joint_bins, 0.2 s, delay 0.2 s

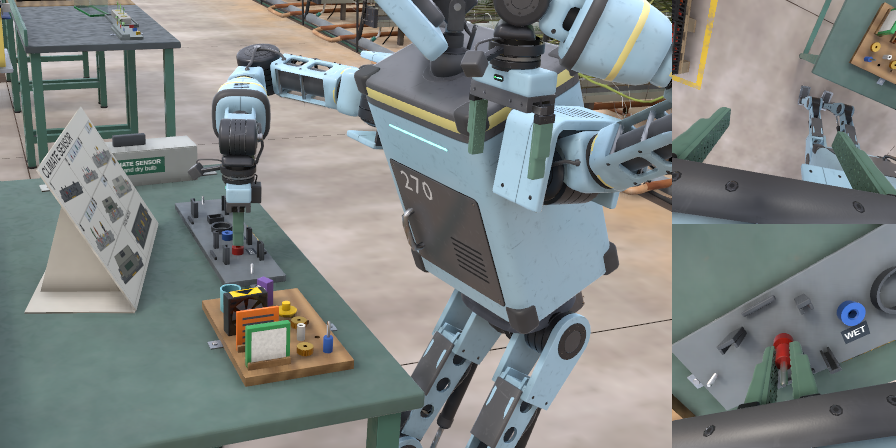R joints 122 73 -112 134 -98 79 -94, 348 -314 49, 0 -1 -100, -41 -91 0, 14. L joints 30 118 35 116 -44 110 -138, 281 368 403, 0 0 -100, 0 -100 0, 110. Torso joints 440. Base. Camera 1077 1249 754, -49 -79 -36, -86 51 4

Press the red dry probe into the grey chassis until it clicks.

125 127 127 127 125 125 128 0 128 128 128 128 128 128 128 255 128 128 128 128
